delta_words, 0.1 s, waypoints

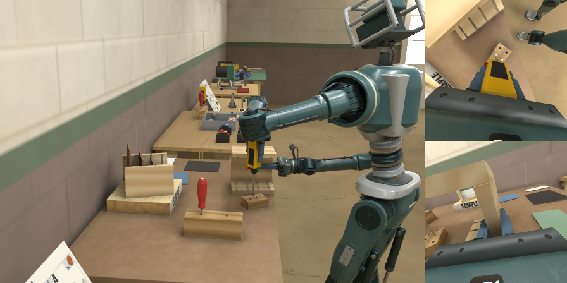R 223 588 1837, -100 -1 1, 1 1 100, 18. L 169 488 1618, 0 100 -1, 70 -1 -71, 42. Base. Camera 680, 0 25 97, 100 -1 0

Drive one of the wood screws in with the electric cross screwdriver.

R up 1 near 1 tipnear 1 tipleft 1 close 18 L down 11 near 2 tipaway 0 close 10 B500500500
